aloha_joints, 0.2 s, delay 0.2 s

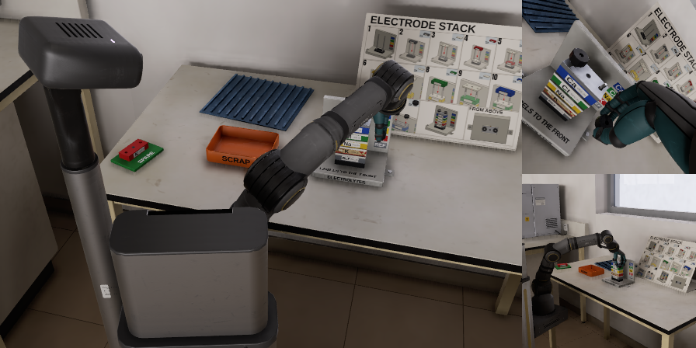R joints -66 -26 -107 72 -6 67 -33, 338 -377 133, 0 0 -100, 96 -29 0, 18, tips 12 24 104, 18 54 105, 4 56 105. Torso joints 290. Base. Camera -731 -79 843, 79 -2 -61, -4 -100 -1
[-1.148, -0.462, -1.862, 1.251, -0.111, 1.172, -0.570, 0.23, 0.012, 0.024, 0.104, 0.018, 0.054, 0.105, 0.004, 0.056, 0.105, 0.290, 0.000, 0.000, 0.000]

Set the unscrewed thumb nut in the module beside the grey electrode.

[-1.040, -0.474, -1.825, 1.501, -0.100, 0.961, -0.618, 0.04, 0.014, 0.037, 0.100, 0.017, 0.046, 0.102, 0.003, 0.052, 0.104, 0.290, 0.000, 0.000, 0.000]
